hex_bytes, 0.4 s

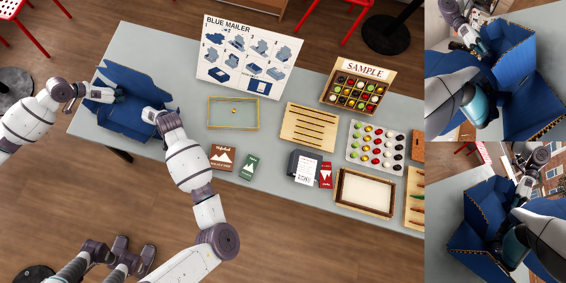R -210 1102 458, 18 87 45, -93 1 36, 0, tips 23 47 133, 28 65 136, 9 56 78. L -416 1097 569, 21 78 59, -96 7 25, 0, tips 23 -51 131, 29 -69 135, 8 -56 79. Base. Camera 1936, 2 96 29, 100 -2 0

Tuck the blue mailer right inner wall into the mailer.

83980D7E479681B724FFF8008008008008008008008008008D38327537997BA722FFF8008008008008008008007FF7F4800800800
